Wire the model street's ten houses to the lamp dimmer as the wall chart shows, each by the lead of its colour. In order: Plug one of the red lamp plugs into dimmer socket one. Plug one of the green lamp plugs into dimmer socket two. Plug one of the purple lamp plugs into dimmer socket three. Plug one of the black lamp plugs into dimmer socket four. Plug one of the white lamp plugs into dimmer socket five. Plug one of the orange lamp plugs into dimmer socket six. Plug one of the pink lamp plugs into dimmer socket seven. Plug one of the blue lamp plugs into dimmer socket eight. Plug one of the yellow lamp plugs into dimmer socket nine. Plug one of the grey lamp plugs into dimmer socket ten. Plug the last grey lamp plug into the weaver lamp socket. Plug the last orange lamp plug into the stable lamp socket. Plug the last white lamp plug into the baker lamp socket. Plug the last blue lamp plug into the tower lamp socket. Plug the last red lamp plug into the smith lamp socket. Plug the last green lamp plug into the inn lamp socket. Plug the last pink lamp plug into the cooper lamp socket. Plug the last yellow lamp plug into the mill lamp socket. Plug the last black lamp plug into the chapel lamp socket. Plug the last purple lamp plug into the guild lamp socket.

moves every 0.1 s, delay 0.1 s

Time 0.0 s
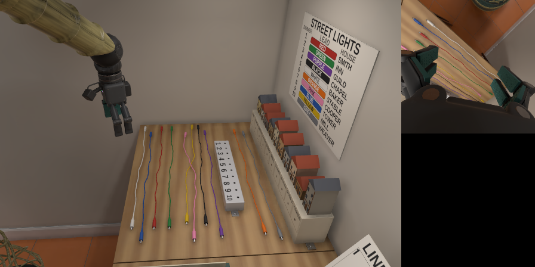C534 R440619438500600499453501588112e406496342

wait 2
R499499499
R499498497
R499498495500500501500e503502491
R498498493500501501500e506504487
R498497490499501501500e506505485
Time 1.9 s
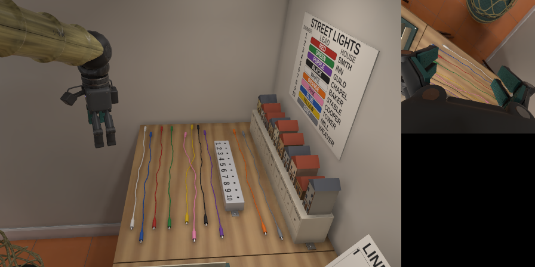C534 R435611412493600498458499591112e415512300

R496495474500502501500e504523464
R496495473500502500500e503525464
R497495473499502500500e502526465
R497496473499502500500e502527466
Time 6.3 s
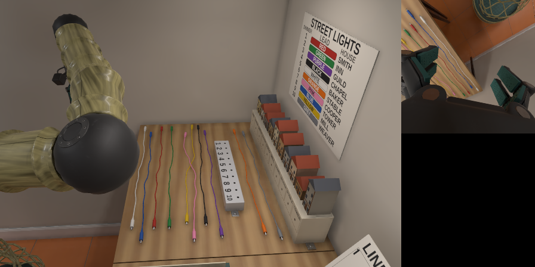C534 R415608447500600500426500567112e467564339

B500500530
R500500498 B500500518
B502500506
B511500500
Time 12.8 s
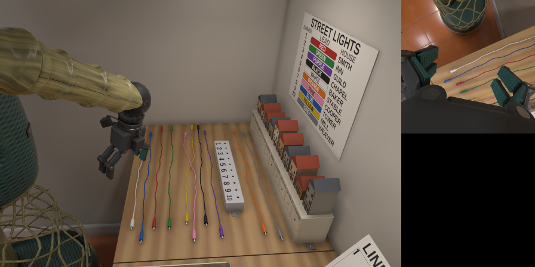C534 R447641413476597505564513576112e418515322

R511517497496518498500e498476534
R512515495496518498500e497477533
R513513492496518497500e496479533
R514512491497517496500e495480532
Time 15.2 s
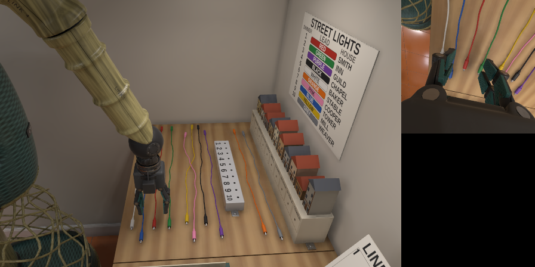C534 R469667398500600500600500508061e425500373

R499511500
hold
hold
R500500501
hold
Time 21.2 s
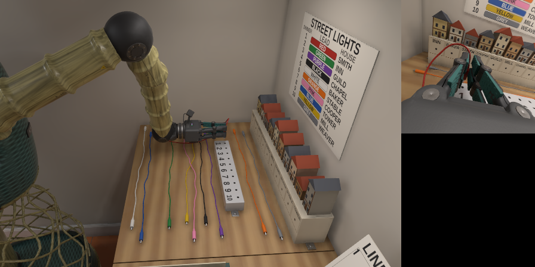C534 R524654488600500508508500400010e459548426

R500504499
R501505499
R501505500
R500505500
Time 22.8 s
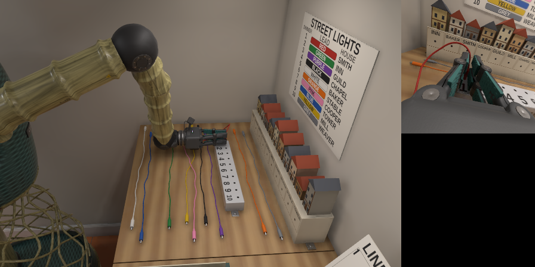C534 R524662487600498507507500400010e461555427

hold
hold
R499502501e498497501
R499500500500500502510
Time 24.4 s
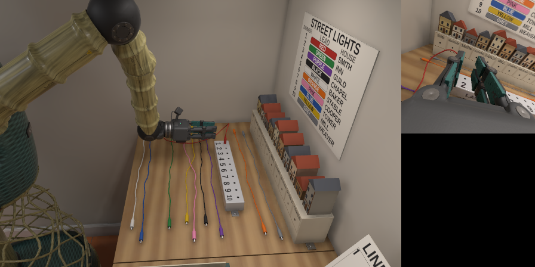C534 R510648476596515521523487404049e451529414

R480500448478480519500e469447441
R478502447477479519500e464451440
R478502447477479519500e461455443
R479502447478479520500e460461449
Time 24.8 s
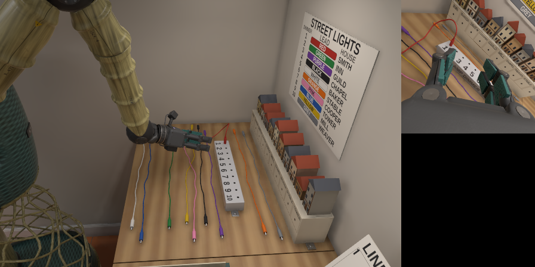C534 R501649454578550537556468424060e437509389

R479501447478479520500
R479501446477479519500
R479501445477479520500
R479501444476479520500
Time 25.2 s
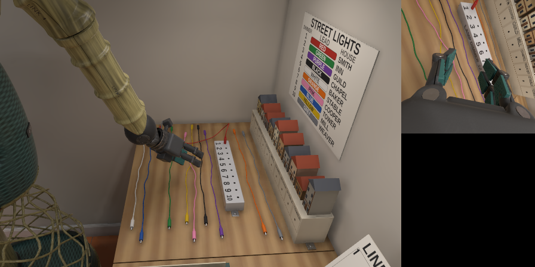C534 R492650431548580536584469456060e422498371

R479502444476480519500
R480503446477480519500
R482511451478481518500e502500503
R485522457480483516500e515508514
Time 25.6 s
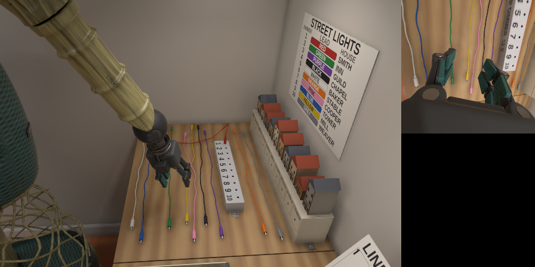C534 R483652408516597516599486492060e416495366

R490537469484487513500e529517524
R493545481489491509500e537523528
R497537491494496505500e530520523
R499523497497499502500e518513514
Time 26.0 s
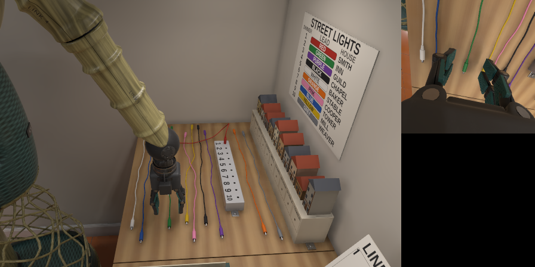C534 R480668398500600501600500507060e429503375

R499509499e508506507
hold
hold
hold
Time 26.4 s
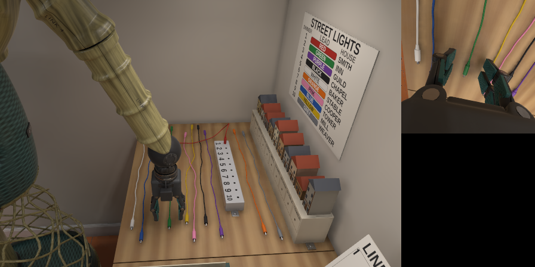C534 R479670398500600500600500507060e431504377

R500501500500500500460
R500502500500499500460
R500504499500497499461
R501505499
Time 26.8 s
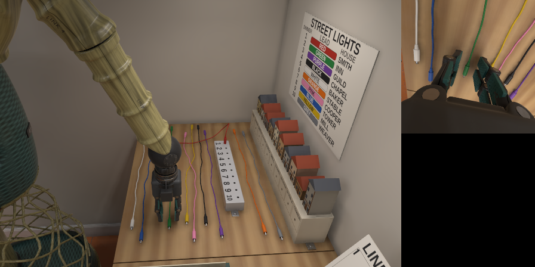C534 R480671398500600500600500509017e432505377

R500505499
R500505500
R500506500
R500506500
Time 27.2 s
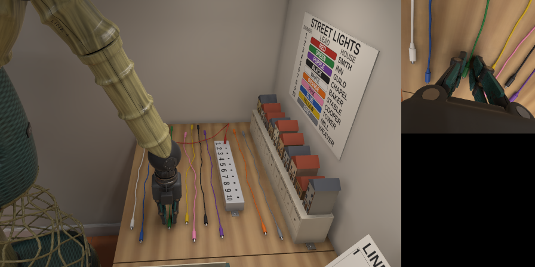C534 R480674398500600500599500510018e434507377

R500505500
R500505501
R499505501
R500500500
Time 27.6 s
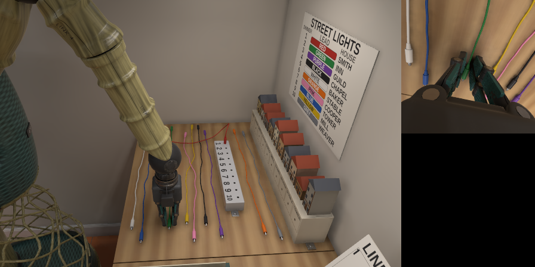C534 R480675398501600500599499510018e435508379

hold
R500500500
hold
hold
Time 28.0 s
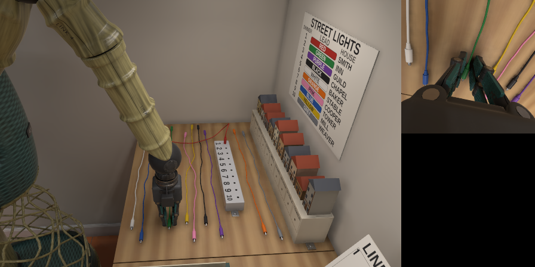C534 R480675398500600500599500510018e435507378

hold
hold
R499499501500500500483
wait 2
R500500500
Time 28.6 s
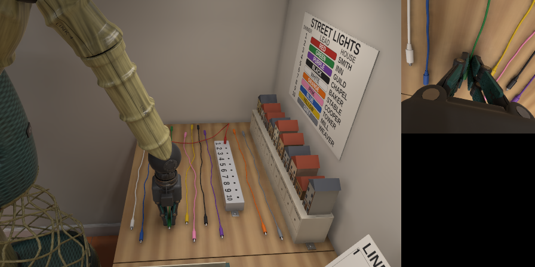C534 R480675398500600500599500510010e435507378

hold
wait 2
R500493500
R500484500
R501470503502501499500
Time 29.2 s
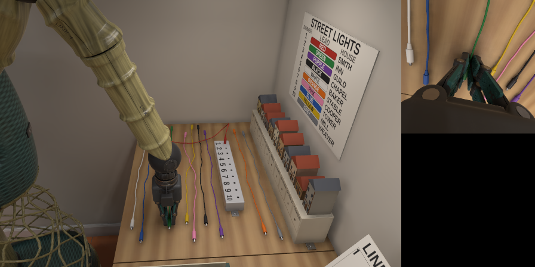C534 R480673398500600500599500510010e432505377

R503459507504503497500
R507453515508508493500e464476474
R511454524512512490500
R517466534517515487500
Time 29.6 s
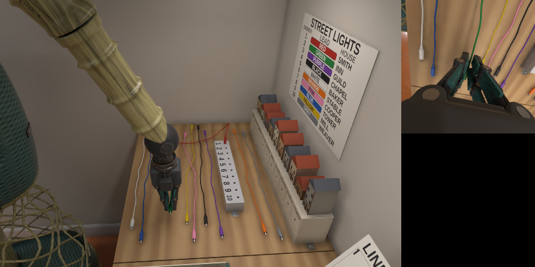C534 R482656402509599508600491501010e418495368

R522481542520518485500
R525493547521519483500
R526497548521519482500
R525498549522520482500
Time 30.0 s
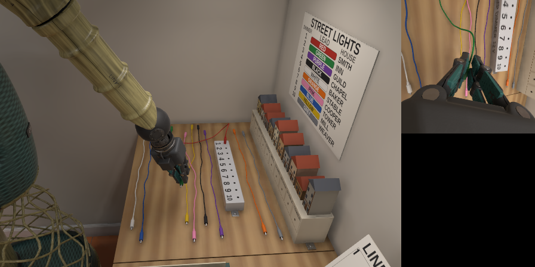C534 R492648421536589529592473470010e418496368

R526499550523520482500e530519516
R527499550523521481500
R526499550523521481500
R525499548522520481500
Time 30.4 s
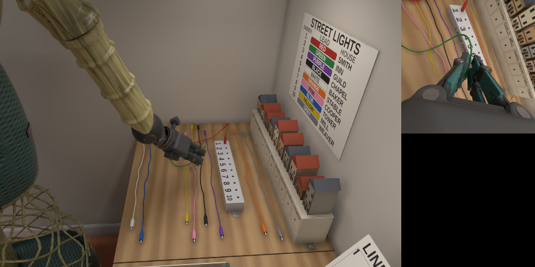C534 R504647442567563539568467435010e432505378

R525499546521520481500e543540539
R525499547522520481500e541545547
R524500548522520481500e539550551
R524501548522520481500e536555553
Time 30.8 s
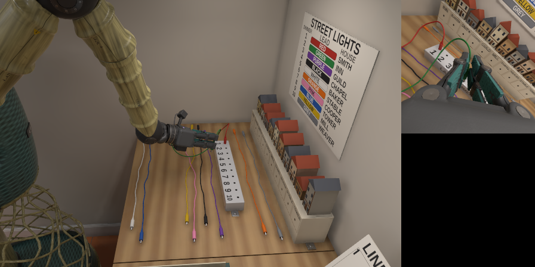C534 R515646463591530530537477410010e449523397

R523504544521519483500e531556552
R516512534516515486500
R510519523510510490500
R504520511505505495500
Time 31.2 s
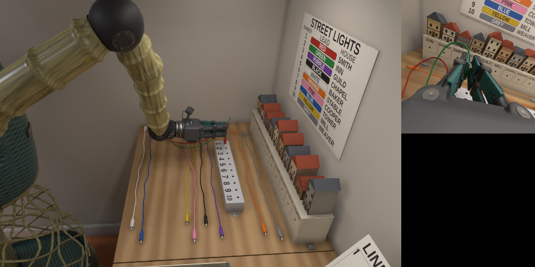C534 R524649479599503510511497401010e460544415

R501517504
R500509500
hold
hold
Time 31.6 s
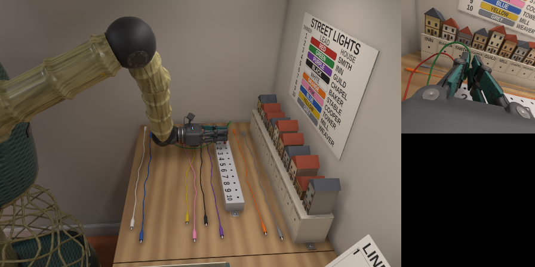C534 R525654481600500508508500400010e462549417

hold
hold
R494504490
R489508481500501499500
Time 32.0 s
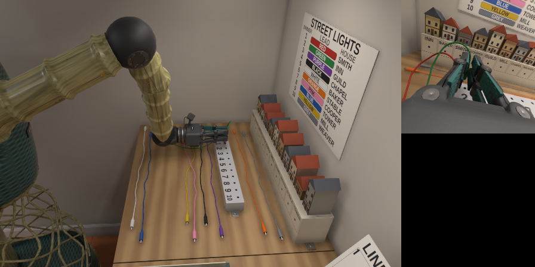C534 R524655481600500508508500400010e462549416

R492509484e502505499
R497509494
R499506501
R500502501
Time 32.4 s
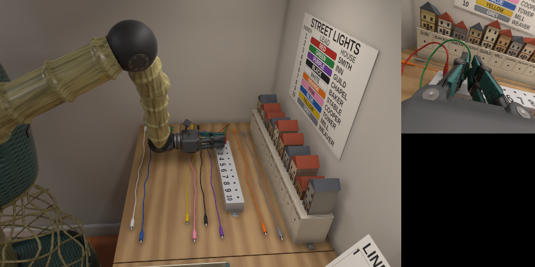C534 R521658476600499507507500400010e463551416

hold
hold
hold
R500502500
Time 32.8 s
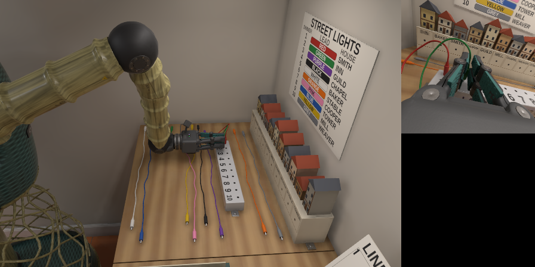C534 R521659476600499507507500400010e463552416

R500504500500500501500
R500505500
R500505500501499501500
R500500500500500500500
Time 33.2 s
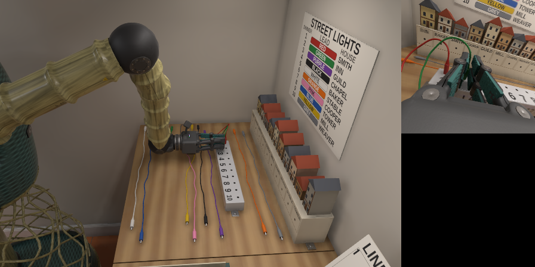C534 R522660476600500507507500400010e464553416

hold
hold
hold
hold
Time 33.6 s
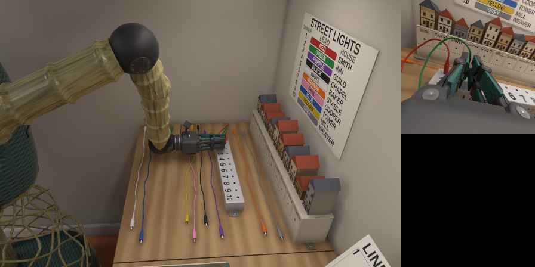C534 R522660476600500507507500400010e463552416

hold
R499499502500499500500
R499499506
R498499514
R498499521
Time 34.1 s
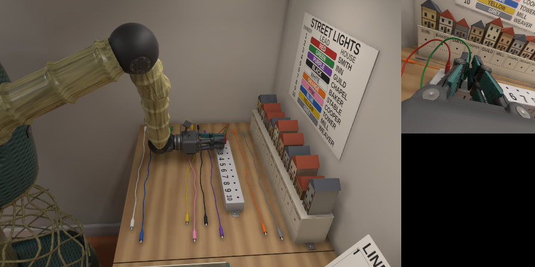C534 R521660477600500508508500400010e463553417

R498499524
R498500523e497503515
R498500514e497501511
R499499505
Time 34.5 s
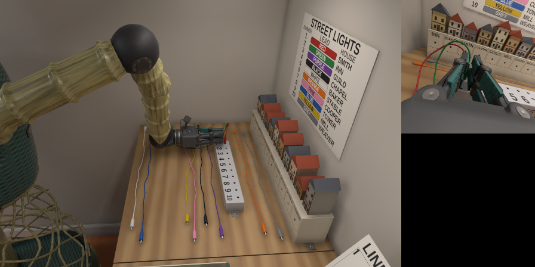C534 R521660487600500508508500400010e462554423

R500494498
R500490494
R501489487
R503490481
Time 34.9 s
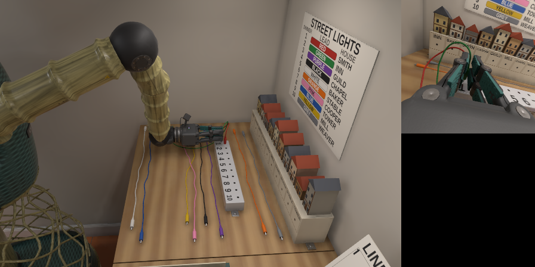C534 R521657486600500508508500400010e462551420

R509495486
R515498496e500498496
R511500502
hold
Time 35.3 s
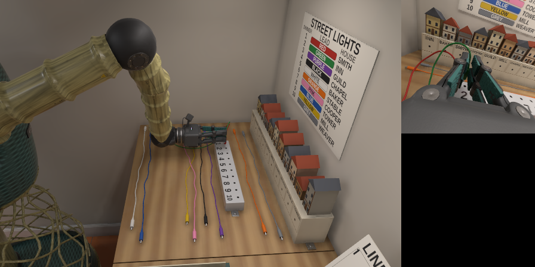C534 R525655481600500508508500400010e462550417

hold
hold
R500500500
R496501494
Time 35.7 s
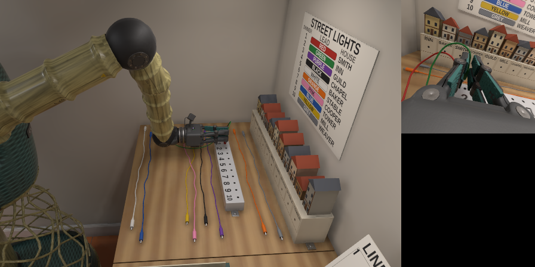C534 R525655481600500508508500400010e462550417

R489504483
R488507481501500500500
R494509490
R499508499
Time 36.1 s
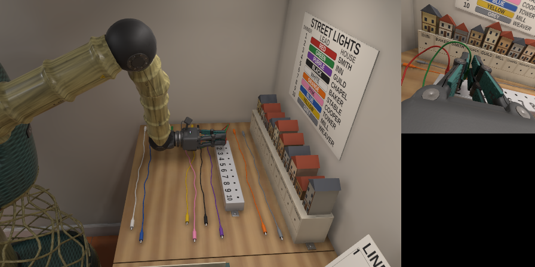C534 R521657475600500508508501400010e463551414

hold
hold
hold
hold
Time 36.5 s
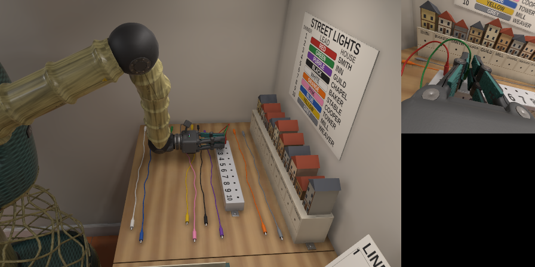C534 R521658475600500508508501400010e463552414

hold
R500501500
R500504500499500500500
R500506501
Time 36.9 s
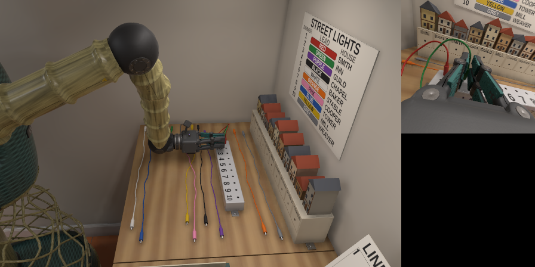C534 R522659475600500508508501400010e464552414

R500506501e501503504
R500500500e500499499
hold
hold
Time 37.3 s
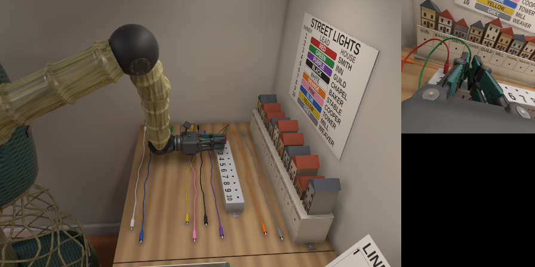C534 R522660475600500508508500400010e464553415

hold
hold
hold
R500500503
R499499507500501501500
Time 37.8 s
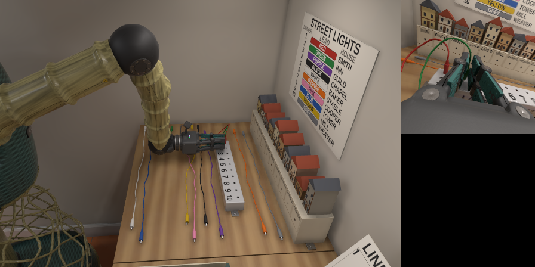C534 R522660475600500508508500400010e464553415

R498499516
R498499524
R498500527
R497499526e497505517
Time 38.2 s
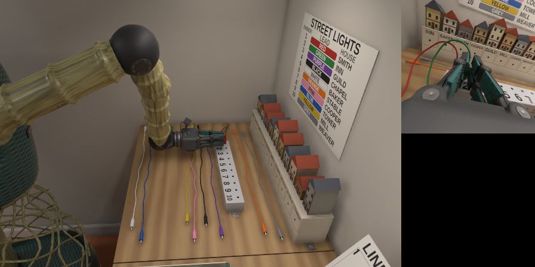C534 R521659483600501507507500400010e463555420

R498500516e497502512
R499499505
R500495498
R500490494
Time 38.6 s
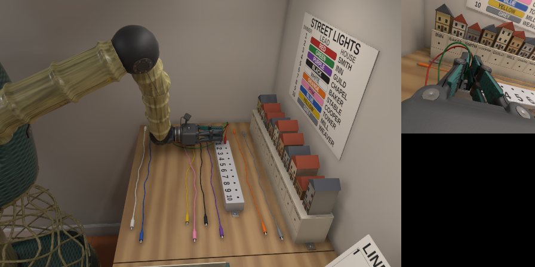C534 R521659489600501507507500400010e462554422

R501488484
R503490476
R510494482e500493487
R515498494e500499497
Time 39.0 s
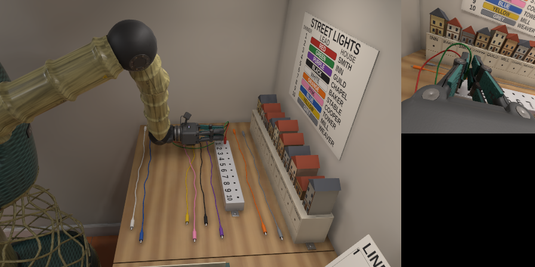C534 R522655481600501507507500400010e462550416

R511499502
hold
hold
hold
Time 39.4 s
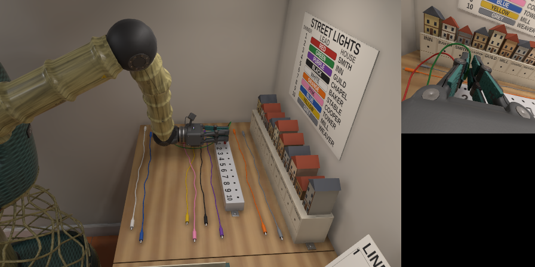C534 R525655481600501507507500400010e462550416

hold
R500500500
R500502499
R500504498
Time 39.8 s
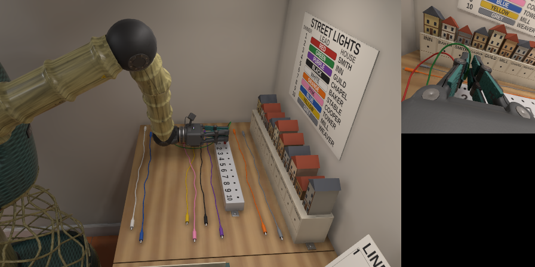C534 R525655481600501507507500400010e462550416

R500505498500499499500
R500505498
R500506497
R500505497
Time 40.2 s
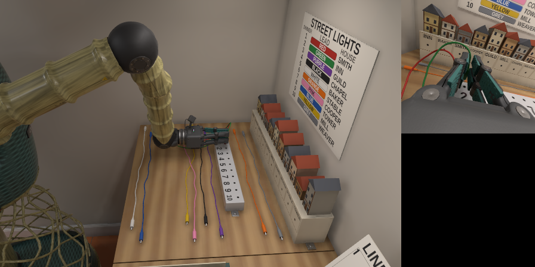C534 R526657480600500508508500400010e463552415

R500505498
R500505499
R500505499
R500505500
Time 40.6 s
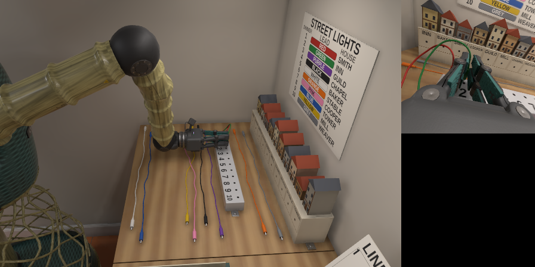C534 R526659479600500508508500400010e464554416

R500505500
R500508500
R500510500500500501500
R500513500
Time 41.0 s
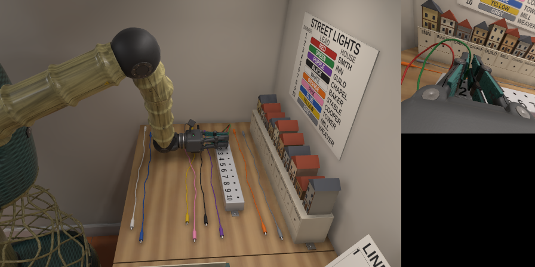C534 R525660479600498508508500400010e465556416

R501515500
R501515500
hold
hold
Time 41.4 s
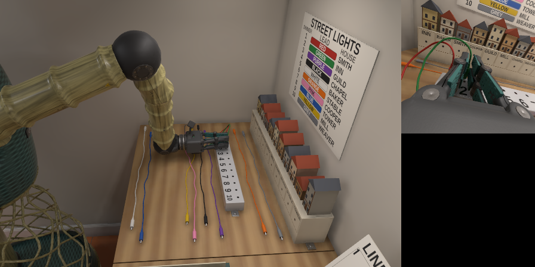C534 R526661479600496508508500400010e465557417

R500506500499500505500e498495499
R500501501499500507500
R499495504
R498490507
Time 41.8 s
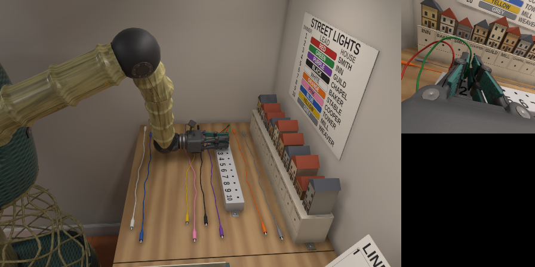C534 R526661479600502508508500400010e464554415

R499490505
R499496502
hold
hold
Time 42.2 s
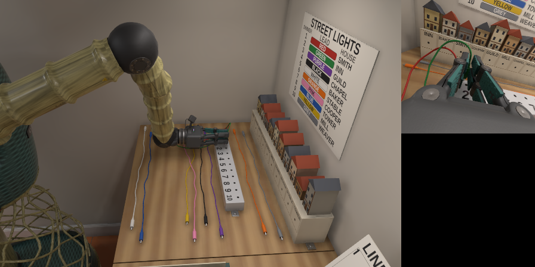C534 R525658481600503508508500400010e463552415

hold
R491496493500500499500
R484495486500500498500
R487500489500500498500e499498501
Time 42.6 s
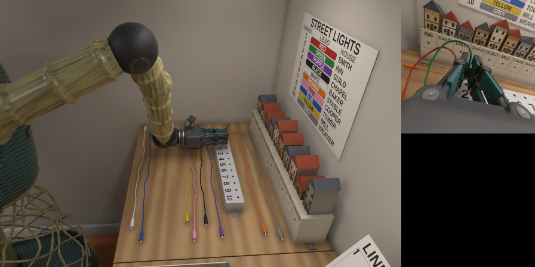C534 R523657479600502508508500400010e463551414

R495506497
R500506501
hold
hold
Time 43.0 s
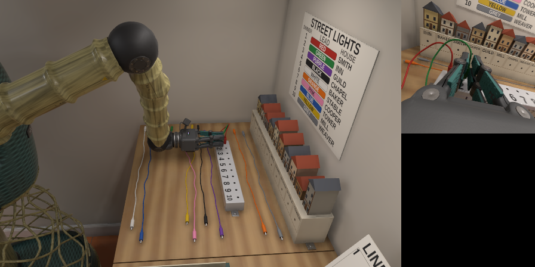C534 R521658477600500508508500400010e463552415

hold
hold
R500502500
R500504500
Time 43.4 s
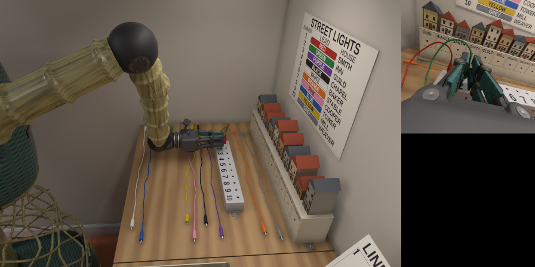C534 R521658477600500508508500400010e463552415

R500506501500499499500
R499506501
R499504500
hold
